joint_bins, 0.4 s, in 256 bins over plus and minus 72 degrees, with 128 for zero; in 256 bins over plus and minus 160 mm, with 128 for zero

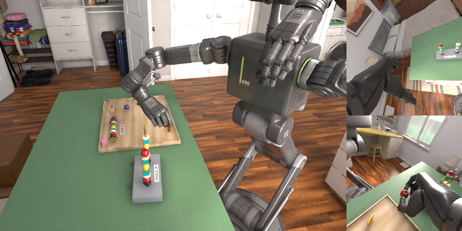R joints 66 61 -70 102 124 -70 -49, 366 -185 96, -29 19 -94, 10 98 17, 11, tips 18 28 107, 18 64 109, 6 44 65, -10 41 58, -21 40 53. L joints 132 53 -76 112 98 -105 60, 362 218 439, 0 0 -100, -100 0 0, 96, tips 15 12 123, 21 -106 124, 4 -106 125, -13 -107 122, -28 -104 102. Torso joints 313. Base. Camera 887 484 643, -55 -66 -51, -77 64 0

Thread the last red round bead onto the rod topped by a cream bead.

144 124 127 122 122 138 158 0 128 128 128 128 128 128 128 129 128 127 129 127 128 129 127 128 128 128 128 128 128 128 255 128 128 128 128 128 128 128 128 128 128 128 128 128 128 128 128 128 128 128
